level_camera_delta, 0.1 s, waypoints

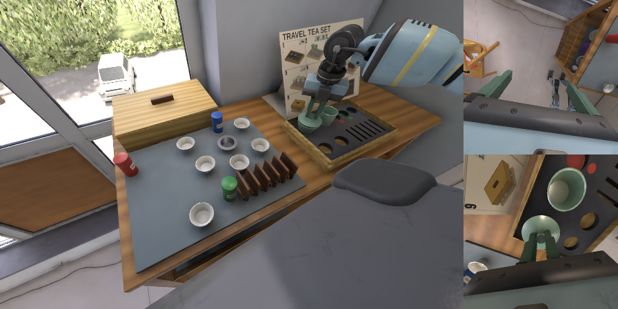R 274 354 466, 1 100 0, 92 -1 -40, 17. L -487 148 7, 0 100 0, 87 0 50, 110. Base. Head -30 51. Camera 440, 0 78 63, 100 0 0

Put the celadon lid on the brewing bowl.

R500504500499500500484 L500500500 B500500500 E502500
